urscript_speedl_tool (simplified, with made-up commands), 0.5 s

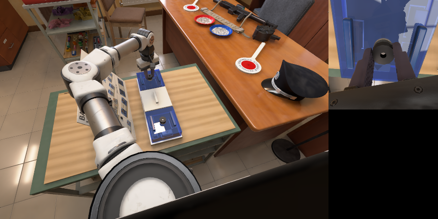R -85 561 619, 0 100 0, -83 0 -56, 29. Base. Camera 668, 0 83 56, 100 0 0

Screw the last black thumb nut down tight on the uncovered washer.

speedl(in_tool([-0.002, 0.000, 0.001, 0.00, 0.00, 1.51]), a=5)
rq_move(255)
set_base([0.000, 0.000, 0.000])
